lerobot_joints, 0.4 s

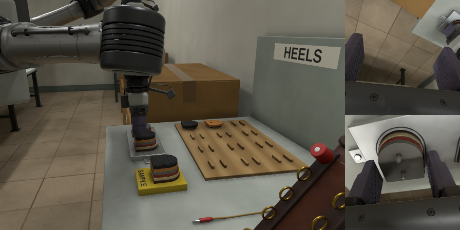R joints 98 63 -111 135 82 -78 91, 362 -263 825, 0 0 -100, -32 -95 0, 61. L joints 113 11 -86 93 113 -97 84, 447 -41 1083, 0 0 -100, 0 -100 0, 94. Torso joints 199. Base. Camera 63 -974 1091, 49 82 -30, 86 -51 0
{"right_j1.pos": 98.0, "right_j2.pos": 63.0, "right_j3.pos": -111.4, "right_j4.pos": 135.0, "right_j5.pos": 82.4, "right_j6.pos": -77.6, "right_j7.pos": 90.6, "right_grip.pos": 65, "left_j1.pos": 112.9, "left_j2.pos": 11.1, "left_j3.pos": -86.1, "left_j4.pos": 92.6, "left_j5.pos": 113.1, "left_j6.pos": -96.9, "left_j7.pos": 83.7, "left_grip.pos": 100, "t1.pos": 198.7, "forward.pos": 0.0, "left.pos": 0.0, "turn_left.pos": 0.0}

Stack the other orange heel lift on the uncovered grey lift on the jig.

{"right_j1.pos": 100.9, "right_j2.pos": 61.8, "right_j3.pos": -108.2, "right_j4.pos": 129.4, "right_j5.pos": 88.5, "right_j6.pos": -80.3, "right_j7.pos": 85.3, "right_grip.pos": 65, "left_j1.pos": 113.0, "left_j2.pos": 11.1, "left_j3.pos": -86.1, "left_j4.pos": 92.5, "left_j5.pos": 113.0, "left_j6.pos": -97.0, "left_j7.pos": 83.6, "left_grip.pos": 100, "t1.pos": 198.7, "forward.pos": 0.1, "left.pos": 0.2, "turn_left.pos": 0.0}
